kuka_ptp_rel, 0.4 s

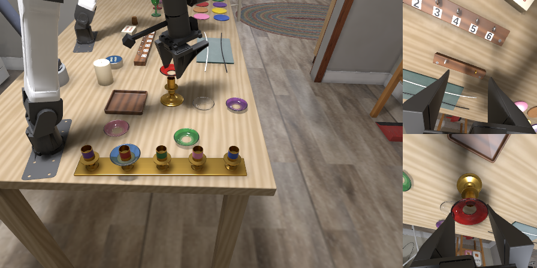R joints 27 17 89 65 90 1, 370 -142 103, 16 8 -98, -44 90 0, 63. L joints 1 26 75 81 90 1, 397 296 113, -2 1 -100, -1 100 1, 75. Camera 325 -802 471, 15 72 -68, 99 -17 4

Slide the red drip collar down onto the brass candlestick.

R: PTP_REL {A1 0.25, A2 -0.01, A3 0.95, A4 -0.89, A5 0.19, A6 0.12}
R: GRIP(59.5)
